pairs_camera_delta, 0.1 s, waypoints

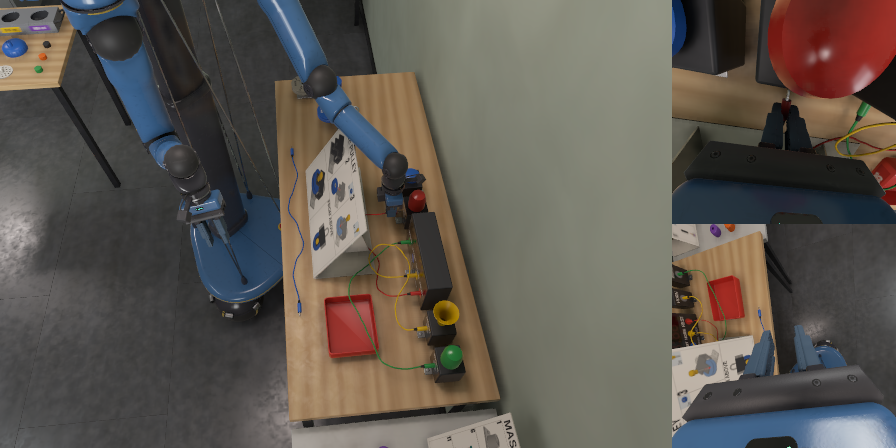R -296 36 1238, 23 79 56, -97 23 8, 30. L 175 -41 1585, 4 55 83, 10 83 -55, 10. Base. Camera 1379, 0 -53 -85

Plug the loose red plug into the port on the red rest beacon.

R: position x=+1 y=-1 z=+0 | L: position x=+0 y=+4 z=+5 rotation rx=-0.4 ry=+0.4 rz=-0.1 grip=-10
